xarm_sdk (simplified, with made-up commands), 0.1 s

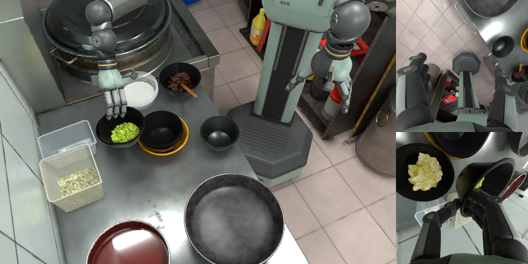R 684 -470 184, 53 26 -81, 41 75 51, 0, tips 0 -9 144, 23 10 147, 0 7 146, -23 10 147. L 558 122 388, 0 0 -100, 0 -100 0, 126, tips 0 76 145, 23 -74 147, 0 -74 147, -23 -74 147. Camera 1235 44 1067, -54 -21 -82, -36 93 0
right.set_servo_cartesian([684.0, -469.6, 183.9, 147.6, 16.8, 140.7])
right.set_gripper_position(0)
right.move_thumb(0.0, -9.4, 144.2)
right.move_index(23.0, 10.2, 146.9)
right.move_middle(0.0, 6.5, 145.7)
right.move_ring(-23.0, 9.8, 146.8)
left.set_servo_cartesian([558.3, 122.3, 388.1, -179.9, 0.1, 0.0])
left.set_gripper_position(850)
left.move_thumb(0.0, 75.8, 144.9)
left.move_index(23.0, -74.1, 146.5)
left.move_middle(0.0, -74.1, 146.5)
left.move_ring(-23.0, -74.1, 146.5)

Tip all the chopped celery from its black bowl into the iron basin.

right.set_servo_cartesian([683.5, -470.2, 184.0, 147.4, 16.8, 140.6])
right.move_thumb(0.0, 3.8, 137.9)
right.move_index(23.0, 1.4, 142.9)
right.move_middle(0.0, 0.8, 143.4)
right.move_ring(-23.0, 0.8, 142.8)
left.set_servo_cartesian([558.0, 122.0, 388.3, -179.9, 0.1, 0.0])
